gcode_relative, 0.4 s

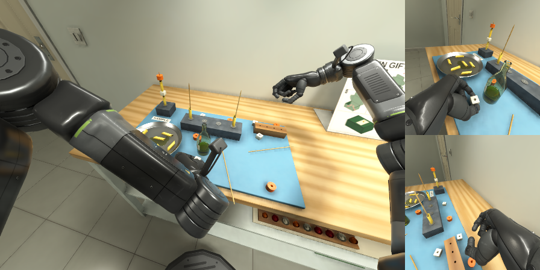R 594 -386 135, -20 51 -84, 93 38 1, 6, tips 18 32 107, 18 62 108, 6 44 74, -10 40 66, -21 39 60. L 423 -39 34, 55 -44 -72, -62 -78 0, 7, tips 15 -32 125, 15 -64 125, 7 -44 72, -10 -40 64, -21 -39 58. Base. Head -8 35. Camera 163 -15 407, 71 -11 -70, -14 -99 2

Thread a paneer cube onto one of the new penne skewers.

T1 G91 G1 X0.0 Y0.0 Z0.0 A0.0 B0.0 C0.0 S6.2
T2 G91 G1 X-0.1 Y0.3 Z19.2 A0.0 B0.0 C0.0 S2.9
T2 M100 (middle) 0.0 -0.1 -1.1
T2 M100 (little) 0.2 -1.0 -0.4
